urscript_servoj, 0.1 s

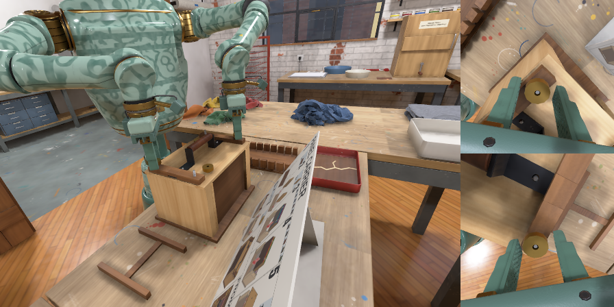R joints 76 30 -88 93 109 -103 -148, 456 -130 205, -1 0 -100, 89 -45 -1, 38. L joints 98 24 -119 91 116 -75 142, 467 127 206, 2 0 -100, 84 -55 1, 38. Torso joints 517. Base. Camera 962 -253 457, -73 51 -46, 60 80 -7
servoj([1.3324, 0.5249, -1.5390, 1.6223, 1.9100, -1.7978, -2.5787]) # right
rq_move(167) # right
servoj([1.7151, 0.4232, -2.0801, 1.5944, 2.0272, -1.3045, 2.4848]) # left
rq_move(167) # left
set_torso([0.517])
set_base([0.000, 0.000, 0.0000])

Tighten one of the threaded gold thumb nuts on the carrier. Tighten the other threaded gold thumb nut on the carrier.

servoj([1.3460, 0.5297, -1.5618, 1.6372, 1.9009, -1.7706, -2.3677]) # right
rq_move(218) # right
servoj([1.6874, 0.4342, -2.0414, 1.5830, 2.0266, -1.3401, 2.2670]) # left
rq_move(218) # left
set_base([0.000, 0.000, -0.0001])
